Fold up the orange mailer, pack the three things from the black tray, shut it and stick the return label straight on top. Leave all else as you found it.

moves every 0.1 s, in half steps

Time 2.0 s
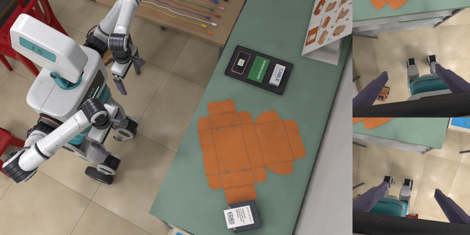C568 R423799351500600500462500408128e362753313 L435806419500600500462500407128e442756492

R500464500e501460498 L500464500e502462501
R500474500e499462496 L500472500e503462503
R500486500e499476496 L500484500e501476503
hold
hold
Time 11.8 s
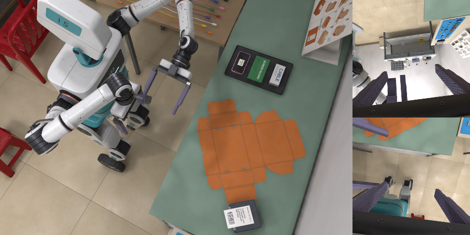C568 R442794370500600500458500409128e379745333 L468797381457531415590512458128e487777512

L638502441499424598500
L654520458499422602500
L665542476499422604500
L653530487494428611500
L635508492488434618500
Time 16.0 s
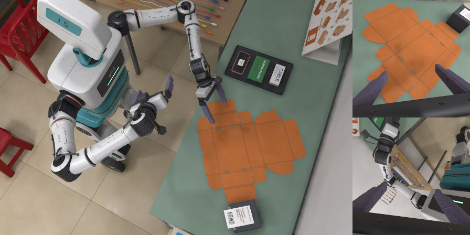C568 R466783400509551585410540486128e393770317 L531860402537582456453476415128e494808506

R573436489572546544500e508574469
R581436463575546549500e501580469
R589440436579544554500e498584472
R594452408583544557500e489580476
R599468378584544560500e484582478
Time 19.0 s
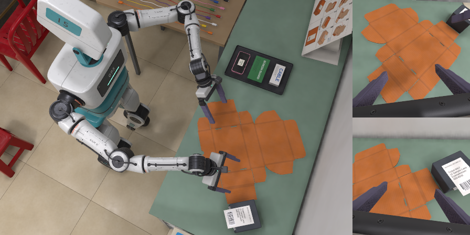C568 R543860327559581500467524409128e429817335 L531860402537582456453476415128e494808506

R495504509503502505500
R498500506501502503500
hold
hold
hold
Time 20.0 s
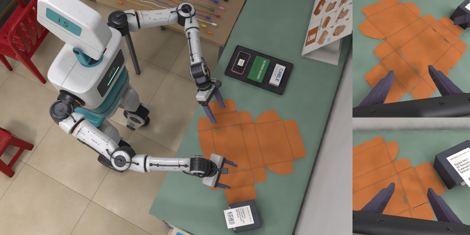C568 R543870328558582501467525409077e430821337 L532870403537582456453476415081e494812506

R501544498500500500460 L500544500500500500460
R502544501500500500460 L501544503500500500460
R502544501500500500460 L501544503500500500460
R502542501500500500473 L502544501500500500467
R502542501 L503540499
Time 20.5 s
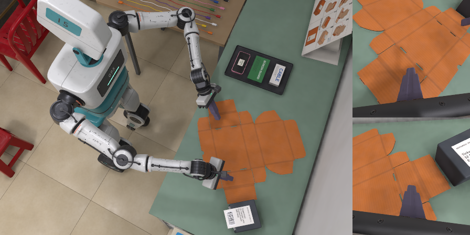C568 R543882328557582501467525409000e430826340 L532882403537582456453476415000e493818506

R502534501 L502532501
R500524500 L499524502
R498520499 L499520502
R498518499 L500518500
R493510502 L497512503
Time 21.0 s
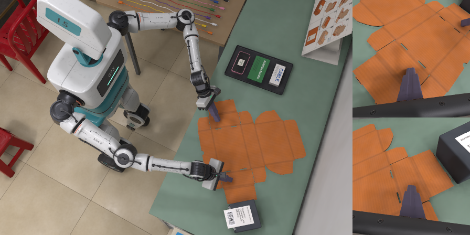C568 R543887328558582501467525409000e430828342 L532887403537582456453476415000e492821505

R481508507 L493510508
R458508514 L486510517
R437510520 L481510526e496496520
R416510526 L475510532e495490530
R406510531e417526438 L473510538e492496531
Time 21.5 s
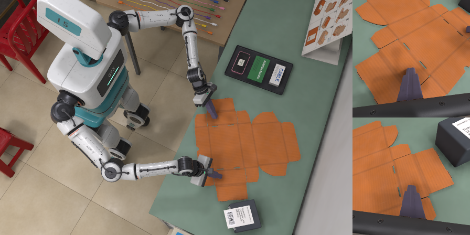C568 R529887333559581500467525409000e416836329 L528887408538581455453475415000e491820510

R413510531 L475510534
R426510527 L476512528
R435510526 L480510523
R435510526 L480510523
R435510528 L480510523
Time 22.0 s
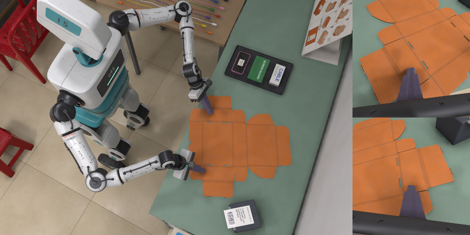C568 R510887340559581500467525409000e400840319 L523887414538581455453475415000e489820517

R434510530 L480510523
R432510531 L481510521
R432510531 L481510521
R434510530e459498483 L479510519
R436510530e462496486 L479510519
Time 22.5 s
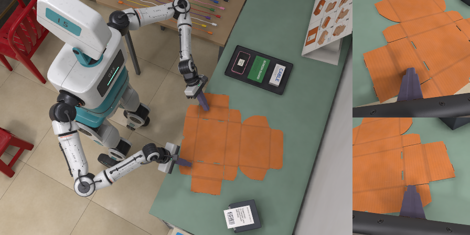C568 R494887347559581500467525409000e388841315 L519887418538581455453475415000e487820522

R438510531e466498489 L479510519
R435510532 L478510518
R424510541 L475510519
R412510548 L471510520
R416510547 L472510516
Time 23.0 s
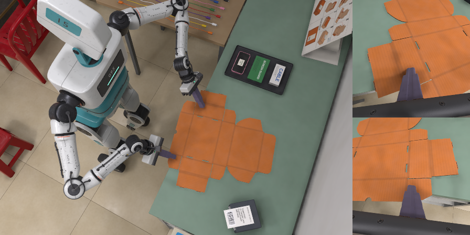C568 R475887357559581500467524409000e377841312 L513887423538581455453476415000e485821526

R431510539 L477510514
R456508528 L482510511e498492506
R471504518 L487510508e500494500
hold
R495502503
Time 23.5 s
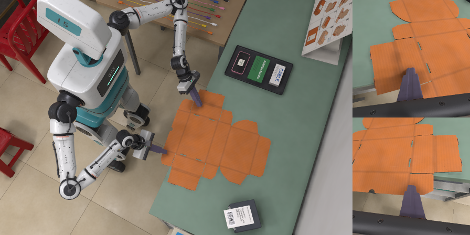C568 R466888363558582501467525409000e372841312 L510887424538581456453476415000e484820528

L495508503
hold
R503498499 L495506503
R520482490 L497490501
R543466476 L505474497
R564474463 L521476486
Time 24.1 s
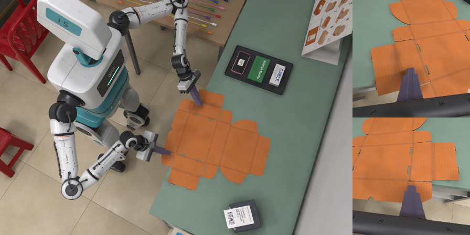C568 R472884359557582501466525409000e375840312 L511884423537582456453476415000e485819528

R578494458e541492502 L532492479
R584502453 L539500475
R584504453 L539502475
R584504453 L538504474
R579504456 L536506478
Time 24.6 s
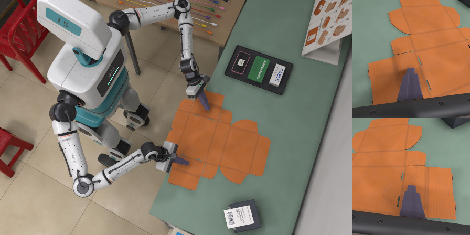C568 R495885347557582501466525409000e388839314 L521884417537582456453476415000e488819521

R548510473 L523512486
R516516490 L506518495
R500520500 L500520500
R497520501 L499518502
R488514505 L497514503
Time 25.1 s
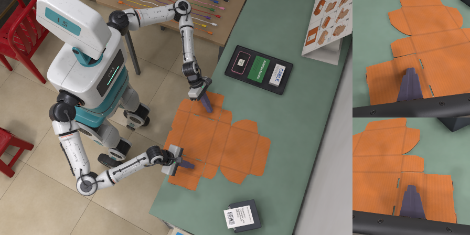C568 R499888344558581501467525409000e391840316 L523887416538581456453476415000e489820519

R476512509 L494514505
R463512518 L491512508
R454512521 L488512511
R455514522 L486512510503498503500
R462514520 L489514509
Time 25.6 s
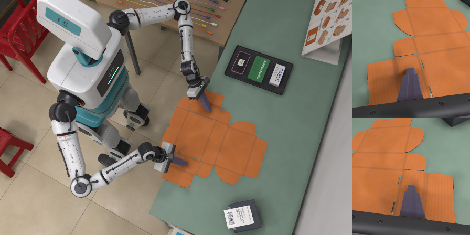C568 R490887348559580500467525409000e384841314 L522887417538581456453476415000e488821520

R475514513 L491514508
hold
hold
hold
R487512507 L494512505
R481512509
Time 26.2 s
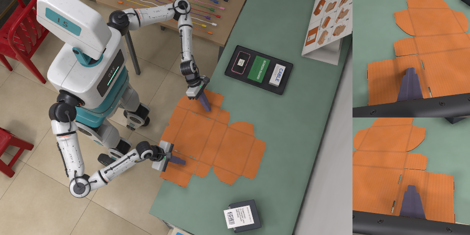C568 R488888349559581500467525409000e383841314 L521887417538581456453476415000e488821520

R483512507
hold
hold
R493488502501500503540e504486493 L497484503e502482501
R495468509499498502540 L497458503501500503500
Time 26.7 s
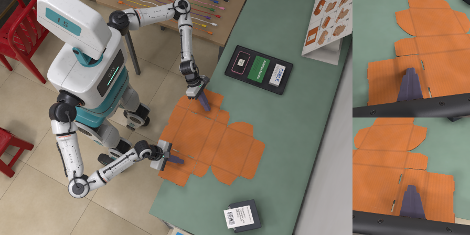C568 R486887350558582501466525409000e382840313 L520887418537582457454476415000e488819521

R508468534496488492540 L508450507492500504500
R518486564492478485540 L515464513486502506500
R523498581490474480540 L520472515481502507500
R523500581488476477540 L520472515481502507500
R520498582488474477540 L520472515481502507500
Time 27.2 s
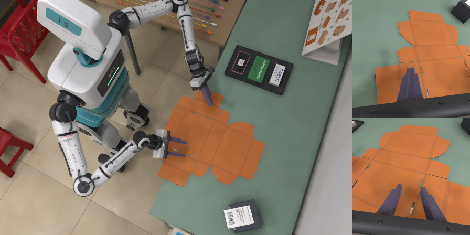C568 R491883366568573506487521403059e386844316 L524876421533578446454463419000e484816529

R520498582488474477540 L520472515482502505500
R520500582490474480540 L520472515482502505500
R521500580490474480529e522520524 L520474517481502507500
R521498580490474478500e522520524 L520474517481502507500
R520498582490474478500e521522526 L520474515481504507500
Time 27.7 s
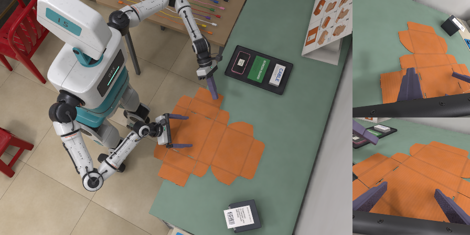C568 R496882389578560517514510402128e392851323 L530868425528569433455447428000e479814538

R518498581490474478500e522524530 L520476510481504507500
R516500574490476480500e521520527 L520480509483502507500
R508510547493486487500 L520484504482502509500
R503520516 L521488500484502512500
R499526502 L523492495484502512500
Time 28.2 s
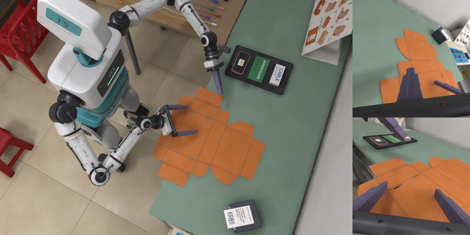C568 R500884404582550526531500405128e396856329 L535863427522559422458434438000e477816540

R501526498501500498500 L520498490484504512500
R500514500494500486500 L519506485486504512500
R498506499487500475500 L520508483488502513500
R496504499484500470500 L519512481487502515500
R496504499485502468500 L520514477487504515500
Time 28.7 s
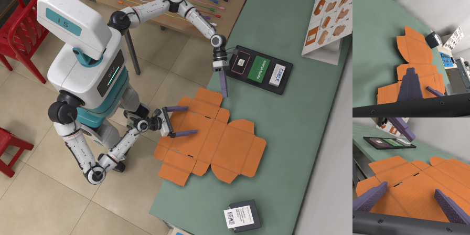C568 R499887404590537524530488405128e388863332 L541864423512549414466420450000e480823534

R498504499485502468500 L520516477489504515500
R498504499483502467500e455536536 L520516477489504515500
R499502497483502467500 L522516477489504513500
R499502497483502467500 L522516476489502513500
R497502497483502467500 L522516477489502515500
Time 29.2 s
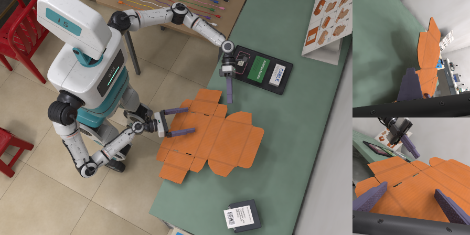C568 R499886404597510520523467408128e375873343 L547868416501540409476411460000e485830521

R497506497482502469500e473522540 L519514479489502513500
R497506497482502469500 L511508485493502508500
R499506497484502470500 L503504490
R500504500490502480500 L489498474498506506500
L474496448496514511500
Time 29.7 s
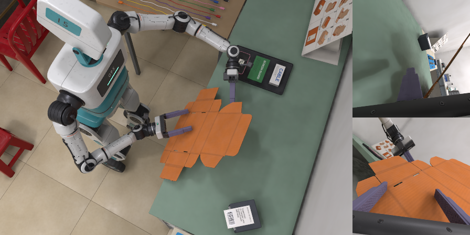C568 R497887405597487521512451414128e374876348 L549870413497535406482408466000e487834511

L467492433495518515500
L465492430495518515500
L467492431495518515500
L468492435495516515500
R504502495503502509500 L482486457499510510500
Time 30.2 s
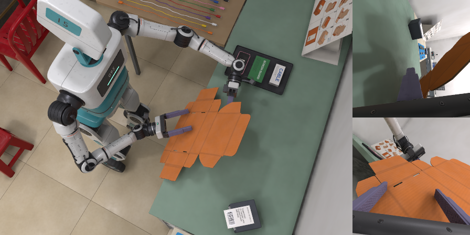C568 R497887405597486520511450414128e374876348 L539868393475528407491404474000e490834489

R506502494508502521500 L499478483
R506502494511502526500 L508478496503498499500
R506502494511500524500 L509488499504498499500
R506502495513500525500 L507492498504498499500
R506504494513500525500 L503494497503498499500
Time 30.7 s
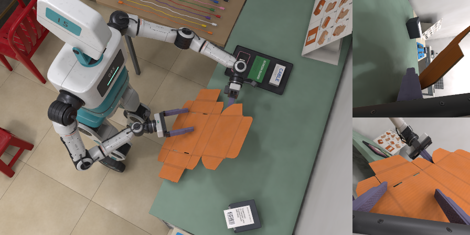C568 R498886405598505519520461410128e370877350 L539864391474530408492405471000e491831487

R506508495514500528500 L500496500503498499500
R506512494514500529500 L500500500503498499500
R506516494515500532500 L497504501504498499500
R504520493515500532500 L493506502
R504522493516500535500 L493508502503498499500
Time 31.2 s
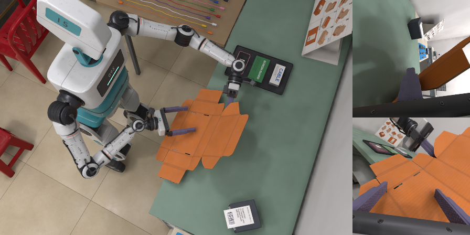C568 R499885405595524521526476407128e380870340 L539864391476532408492405469000e491831491

R504524493516500535500 L491510503504498499500
R504524493516500535500 L489512503
R504526493518498537500 L489514503
R504526495518498537500 L489516503504498499500
R499524496518500535500 L488518505
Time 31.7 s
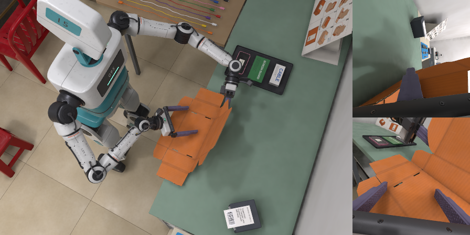C568 R500887404585546525531495405128e391862333 L536867392477535409492406466000e490833496

R496520499513500525500 L492512504
hold
hold
L481496509502502501500
L457490518500506500500
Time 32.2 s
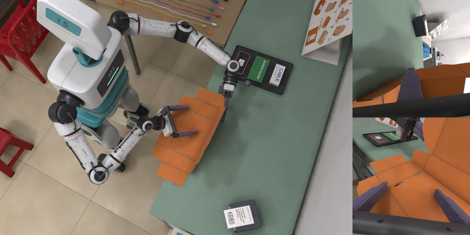C568 R500887404581551527531501405128e394859331 L534868393478536409492407465000e490834500

L442488524
L439494529
L438506531
L440516531
L443528528
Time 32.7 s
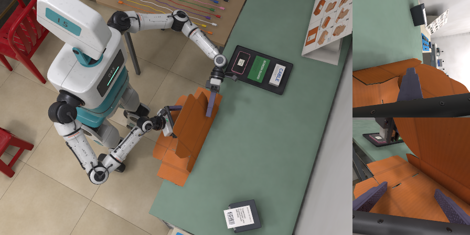C568 R500887404581551527531501405128e394859331 L519867400476536410491407465000e484836518

L449534524
L468522515
L492506504
L524488491502502501500
L549472478
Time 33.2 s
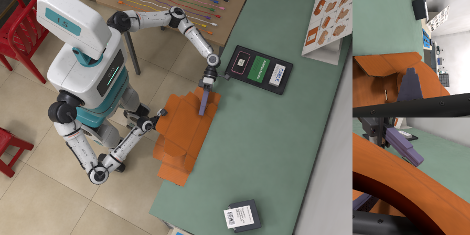C568 R500887404581552527531501405128e394859331 L511872404476535410491406466000e481837522

L565472468
L568482465
L570496465
L572508466
L567520467
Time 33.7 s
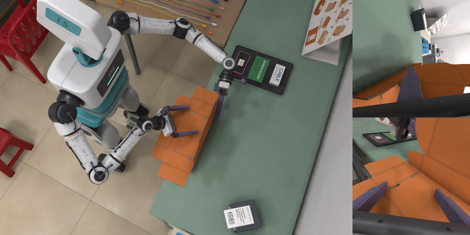C568 R500887404581551527531501405128e394859331 L530867395475536410491407465000e489836502

L560528471
L541534496511498497500
L523538528523498493500e510476501
L515538547530498491500
L512536548530500491500
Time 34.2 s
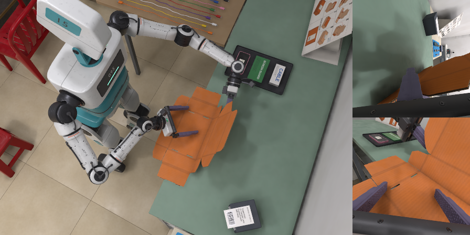C568 R500887404581551527531501405128e394859331 L539876397477549416487413453000e491831492

L510534541530500491500
L511532539532500491500
L511532539532502493500
L509528537530504493500
L491522537523502493500
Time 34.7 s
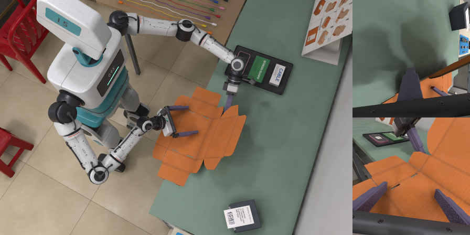C568 R500887404581551527531501405128e394859331 L541884408481572433480431431000e493825494

L467510540514500496500
L449496536507500498500e492488579
L438486524e490486572
L434482504e488488557
L435484486e491490537
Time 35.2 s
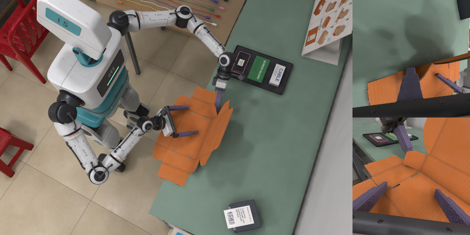C568 R500887404581551527531501405128e394859331 L528883415483577439479436426000e490822512

L441490467
L452496453
L468504442
L483510434
L503518432
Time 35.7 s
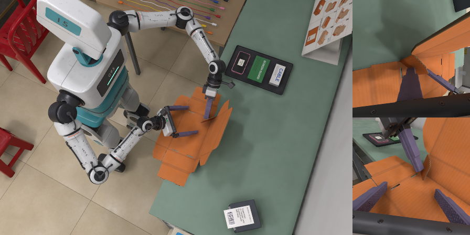C568 R500887404581551527531501405128e394859331 L517882404483577439479436426000e492822508

L519522439
L519516460
hold
L498498514
L482490536e497486549
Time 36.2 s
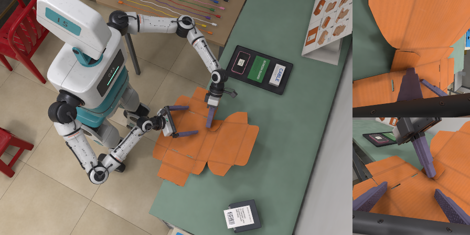C568 R500887404581551527531501405128e394859331 L519885394482577439478436426000e493824500

Re504494495 L476482551
L472480550
L462480534
R497516497 L452482514
R483494493505504506500 L459498489504508501500
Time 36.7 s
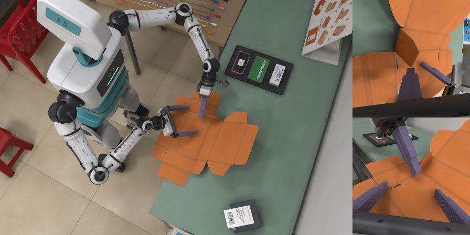C568 R500887404581552527531501405128e394858331 L509879405483577438478436426000e490820514

R466464487508506502500 L477520468509514499500
R443452480511504504500 L485530455511518497500
R419468472513500511500 L487530456511518497500
R409478469517498514500 L492538472507512498500
R407482469517496514500 L497544489
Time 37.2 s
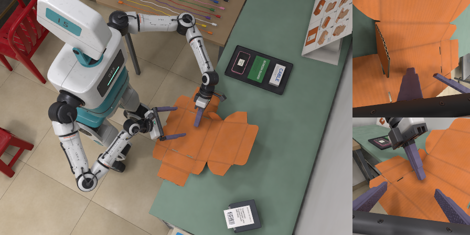C568 R483878398578554531529512405128e381853321 L505887395476582448467443425000e493822500

R405482470517496514500 L500534500
R409482469517496514500e416424448 L499524502501500498500
R440490479512498510500
R478498491505498506500
hold
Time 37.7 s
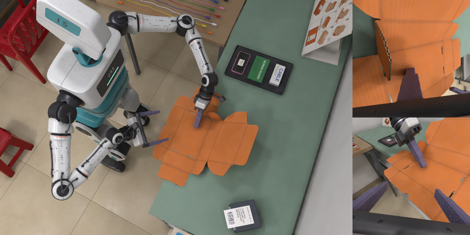C568 R464875392572557539529525408128e364839311 L505888395477581447466442426000e493824500

hold
hold
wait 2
R505502497
hold
hold
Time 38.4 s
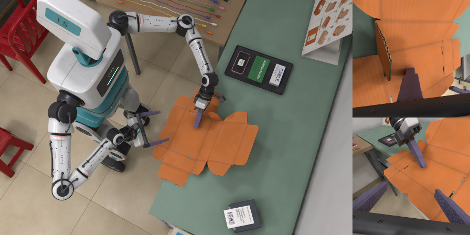C568 R465875392572557539530525408128e365839311 L505888395477581447466442426000e493824500

hold
R494508494512508508460
R484512491524514516460
R482514490529516520460
R482514490529518520500
